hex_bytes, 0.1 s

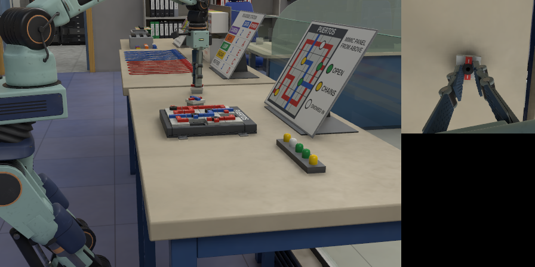R -14 319 1851, -1 100 0, -29 0 96, 21. Base. Camera 1217, 0 27 96, 100 0 0

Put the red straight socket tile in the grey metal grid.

7FD7FB7C180080080EEE8800800800
